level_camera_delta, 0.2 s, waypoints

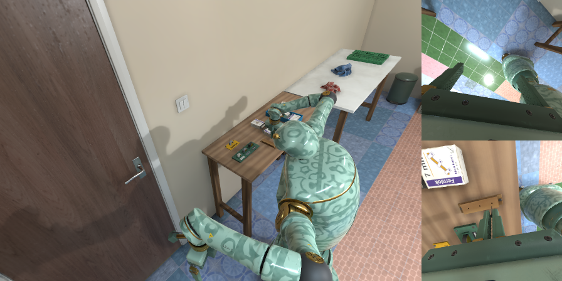R 312 1000 1215, 0 100 -1, 71 0 -71, 5. L -101 773 338, 0 100 0, 39 0 92, 110. Base. Camera 1083, -7 63 77, 99 11 0

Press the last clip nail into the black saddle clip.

R472463498500500500495 L500500500 B500500500
